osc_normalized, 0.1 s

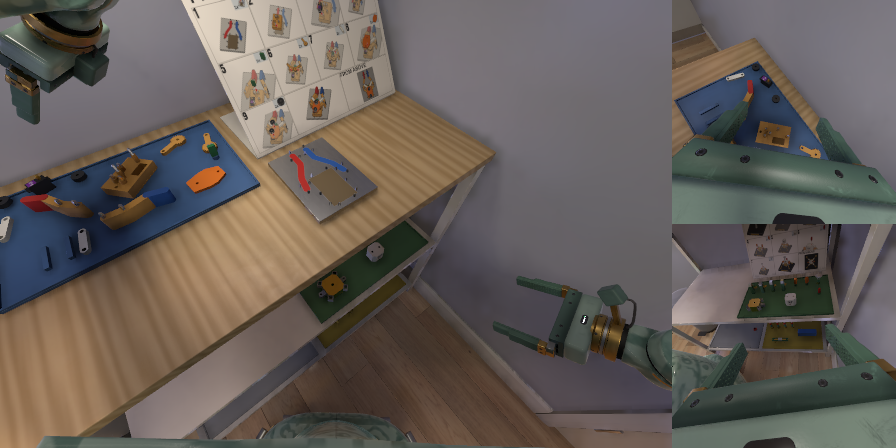R 381 -344 697, 55 65 -52, 77 -64 2, 110. L 576 418 1012, 11 70 -71, 99 -15 0, 96. Base. Camera 194 1 1235, 57 1 -82, 2 -100 0

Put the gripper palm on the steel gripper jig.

[0.000, 0.000, 0.000, 0.000, 0.000, 0.000, -1.00, 0.000, -0.001, -0.133, 0.000, 0.000, 0.000, -0.75, 0.000, 0.000, 0.000]
